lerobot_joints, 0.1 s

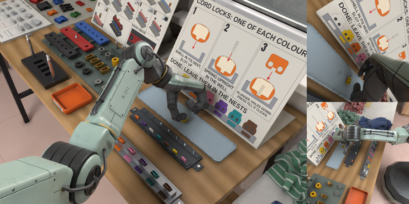R joints -9 40 62 -41 -84 27, 770 -32 29, -22 -40 -89, 88 -48 0, 12, tips 22 35 128, 23 79 131, 8 53 89, -14 49 79. Torso joints 585. Base. Camera 162 -255 713, 62 36 -70, 49 -87 -1
{"j1.pos": -9.4, "j2.pos": 39.9, "j3.pos": 61.5, "j4.pos": -41.3, "j5.pos": -84.0, "j6.pos": 27.1, "grip.pos": 10, "thumb_x.pos": 22.1, "thumb_y.pos": 34.5, "thumb_z.pos": 128.4, "index_x.pos": 23.1, "index_y.pos": 78.7, "index_z.pos": 131.0, "middle_x.pos": 8.2, "middle_y.pos": 52.5, "middle_z.pos": 89.2, "ring_x.pos": -13.6, "ring_y.pos": 48.7, "ring_z.pos": 79.3, "t1.pos": 585.3, "forward.pos": 0.0, "left.pos": 0.0, "turn_left.pos": 0.0}

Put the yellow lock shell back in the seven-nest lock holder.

{"j1.pos": -11.3, "j2.pos": 38.7, "j3.pos": 60.9, "j4.pos": -43.7, "j5.pos": -81.0, "j6.pos": 21.7, "grip.pos": 11, "thumb_x.pos": 22.2, "thumb_y.pos": 34.4, "thumb_z.pos": 128.4, "index_x.pos": 22.9, "index_y.pos": 78.6, "index_z.pos": 130.9, "middle_x.pos": 8.2, "middle_y.pos": 52.7, "middle_z.pos": 88.7, "ring_x.pos": -13.6, "ring_y.pos": 48.5, "ring_z.pos": 78.6, "t1.pos": 585.3, "forward.pos": -0.1, "left.pos": 0.0, "turn_left.pos": 0.0}
